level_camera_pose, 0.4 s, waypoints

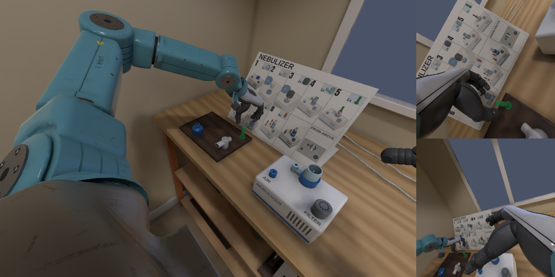R 239 131 152, -47 42 78, 85 -4 53, 96, tips 15 -12 123, 21 106 124, 4 106 125. L 141 386 533, -7 98 17, -94 0 -34, 47, tips 15 -16 124, 24 -78 126, 7 -78 126. Base. Head 53 42. Camera 494, 0 67 74, 100 0 0
R560533288453542578585496553096t500500500i500500500m500500500 L535597383493598517406500466047t500500500i500500500m500500500 B500500500 E500500

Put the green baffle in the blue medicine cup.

L534599385493598516407500462048
